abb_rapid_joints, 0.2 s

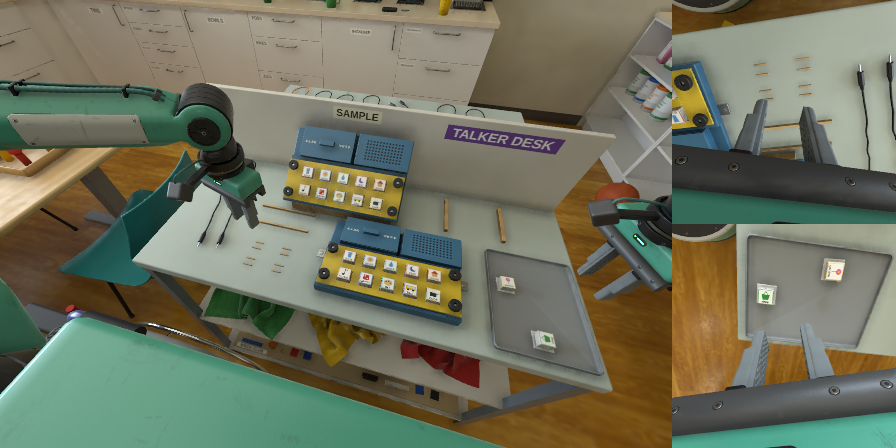R joints 70 68 -58 128 -87 105 131, 438 -322 187, -1 0 -100, 96 29 -1, 32. L joints 117 65 -115 130 99 -82 -137, 433 288 169, 0 -1 -100, 32 95 -1, 33. Torso joints 584. Base. Camera 129 19 571, 63 17 -76, 26 -97 0
T_ROB_R: MoveAbsJ [70.4,67.8,-57.9,127.6,-87.1,105.5,131.5], vmax, fine, tool0;
T_ROB_R: g_MoveTo 32.4;
T_ROB_L: MoveAbsJ [117.1,65.0,-114.9,129.8,98.7,-82.4,-136.8], vmax, fine, tool0;
T_ROB_L: g_MoveTo 32.7;
Set_torso [583.9];
Set_base [0.0,0.0,0.0];

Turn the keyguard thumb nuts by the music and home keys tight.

T_ROB_R: MoveAbsJ [70.4,68.8,-57.5,127.5,-86.6,105.6,130.1], vmax, fine, tool0;
T_ROB_L: MoveAbsJ [119.7,69.8,-114.3,127.8,100.2,-87.0,-133.4], vmax, fine, tool0;
Set_base [0.2,0.2,0.0];
